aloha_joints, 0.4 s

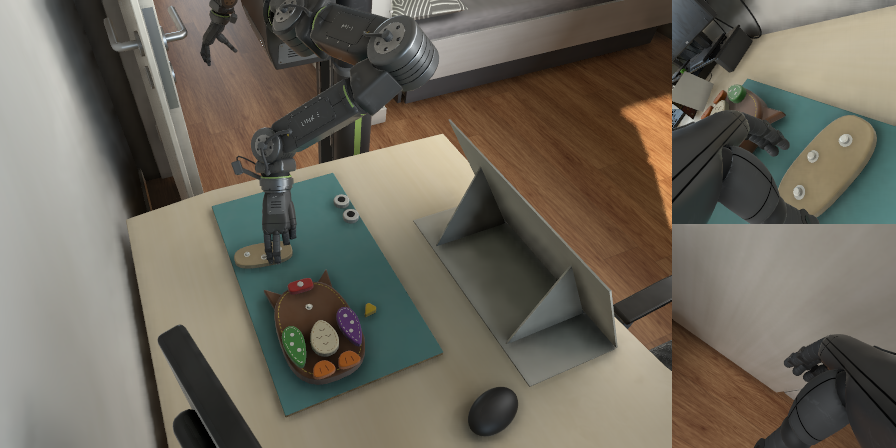R joints 82 128 -132 130 50 -31 19, 160 -427 688, -28 2 -96, 96 -1 -28, 81, tips 13 -10 103, 18 89 104, 3 90 105, -11 90 102, -24 88 86. L joints 50 116 -90 136 32 -65 120, 244 515 784, 0 1 -100, -31 -95 -1, 66, tips 12 -1 105, 20 -78 106, 5 -81 105, -8 -34 56, -18 -33 50. Torso joints 614. Base. Camera 371 1176 1571, -25 -63 -74, -93 36 0
[0.867, 2.025, -1.572, 2.377, 0.565, -1.142, 2.092, 0.82, 0.012, -0.001, 0.105, 0.020, -0.078, 0.106, 0.005, -0.081, 0.105, -0.008, -0.034, 0.056, -0.018, -0.033, 0.050, 1.427, 2.228, -2.306, 2.277, 0.878, -0.540, 0.329, 1.00, 0.013, -0.010, 0.103, 0.018, 0.089, 0.104, 0.003, 0.090, 0.105, -0.011, 0.090, 0.102, -0.024, 0.088, 0.086, 0.614, 0.000, 0.000, 0.000]

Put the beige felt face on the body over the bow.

[0.855, 1.975, -1.623, 2.344, 0.502, -1.133, 2.149, 0.58, 0.012, -0.008, 0.105, 0.020, -0.072, 0.105, 0.005, -0.068, 0.105, -0.008, -0.033, 0.056, -0.017, -0.033, 0.049, 1.427, 2.228, -2.306, 2.278, 0.878, -0.541, 0.330, 1.00, 0.013, -0.010, 0.103, 0.018, 0.089, 0.104, 0.003, 0.090, 0.105, -0.011, 0.090, 0.102, -0.024, 0.088, 0.086, 0.614, 0.000, 0.000, 0.000]
